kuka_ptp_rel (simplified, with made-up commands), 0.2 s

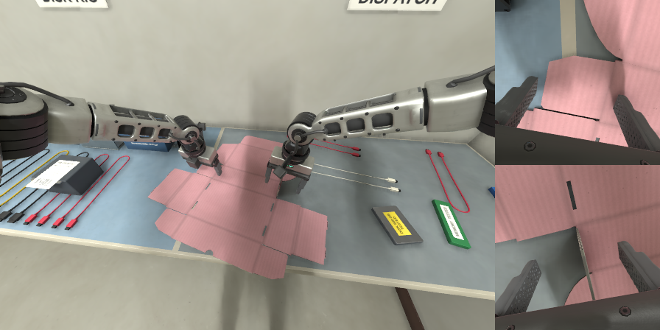R joints 100 26 -124 91 -80 56 -99, 471 -112 50, 4 8 -100, 36 93 9, 90. L joints 92 24 -124 73 -86 46 29, 571 147 17, 25 -9 -96, -36 -93 -1, 89. Torso joints 456. Base. Head 0 45. Camera 119 0 482, 71 0 -70, 0 -100 0

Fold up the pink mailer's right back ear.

R: PTP_REL {A1 -2.03, A2 -0.36, A3 -2.35, A4 -0.80, A5 -2.24, A6 0.41, A7 0.55}
L: PTP_REL {A1 -0.10, A2 1.38, A3 1.26, A4 0.30, A5 1.68, A6 -0.20, A7 -2.38}
L: GRIP(90.0)
